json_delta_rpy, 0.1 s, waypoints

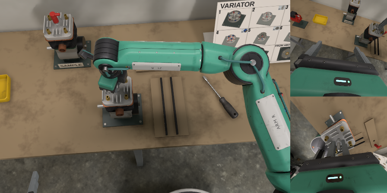R 677 -32 256, -1 0 -100, 63 -77 0, 20. L 547 352 362, 72 -29 -64, -38 -93 -1, 110. Base. Camera 305 87 1113, 31 -20 -93, -55 -83 -1

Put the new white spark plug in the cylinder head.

{"right": {"position": {"x": -3.0, "y": -2.1, "z": 0.6}, "rotation": {"roll": -1.3, "pitch": -0.2, "yaw": -55.8}, "grip": 0.00}, "left": {"position": {"x": -0.7, "y": -0.7, "z": 0.6}}, "base": {"forward": -0.1, "left": -0.1, "turn_left": 0.0}}
